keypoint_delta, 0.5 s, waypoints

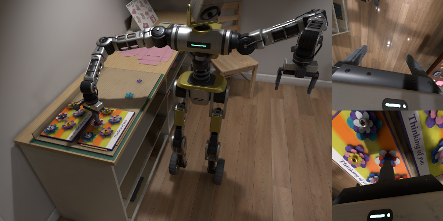R -412 887 1031, 0 100 0, -85 0 53, 0. L 482 600 847, 0 100 0, 96 0 -29, 110. Base. Camera 949, -3 63 77, 100 4 0

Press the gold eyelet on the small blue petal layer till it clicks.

R500522500500501500500501500 L500500500 B500500500
